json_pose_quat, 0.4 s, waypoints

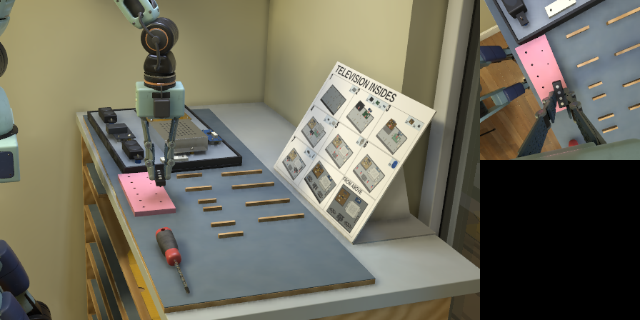R 379 -140 86, 0 0 -100, 99 -14 0, 19. Base. Camera 57 -1533 644, 32 88 -35, 95 -32 4
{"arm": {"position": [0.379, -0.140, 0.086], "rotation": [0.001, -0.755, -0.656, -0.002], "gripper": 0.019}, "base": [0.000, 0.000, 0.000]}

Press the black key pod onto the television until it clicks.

{"arm": {"position": [0.406, -0.078, 0.114], "rotation": [0.000, -0.902, -0.431, 0.001], "gripper": 0.010}}
